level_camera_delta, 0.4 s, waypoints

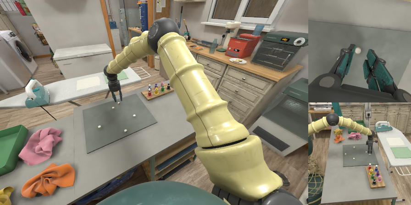R -293 556 708, 0 100 1, 95 -1 32, 31. Base. Camera 626, 0 65 76, 100 0 0

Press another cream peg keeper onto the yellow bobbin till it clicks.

R498501498500500500500 B500500500
